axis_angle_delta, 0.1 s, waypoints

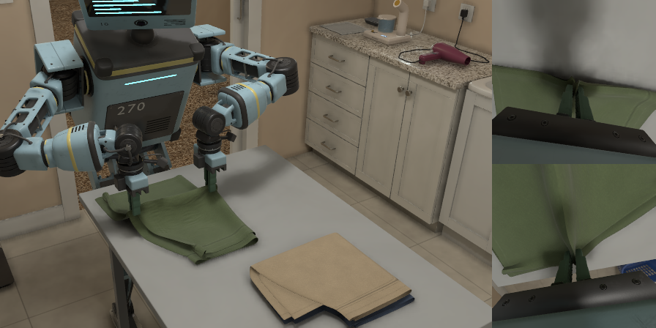R 463 -194 859, 1 0 -100, 100 1 1, 8. L 466 40 862, 1 1 -100, 100 0 1, 8. Base. Camera 1734 -645 1723, -74 47 -48, 53 85 2

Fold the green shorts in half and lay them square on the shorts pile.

right position: 0.0 0.0 5.0; rotation: -0.42 0.84 -0.33 0.8; gripper: 0.7
left position: 0.0 0.0 5.0; rotation: -0.16 0.57 0.81 0.7; gripper: 0.4
base: 0.0 0.0 0.0
